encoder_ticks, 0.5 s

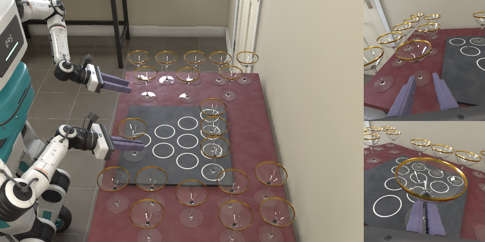R joints 46 34 -93 113 -19 -60 -95, 493 -19 87, 81 35 -47, 40 -92 0, 7. L joints 20 66 -80 131 -31 -82 -72, 408 325 87, 84 28 -47, 32 -95 0, 40. Torso joints 376. Base. Camera 655 -996 1041, -1 76 -65, 100 2 0
2566,2439,988,3337,1834,1369,964,7,2279,2797,1142,3540,1695,1111,1233,40,376,0,0,2048

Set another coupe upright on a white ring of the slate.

2646,2251,1023,3053,1944,1482,930,0,2273,2824,1149,3555,1701,1103,1244,40,376,0,0,2048
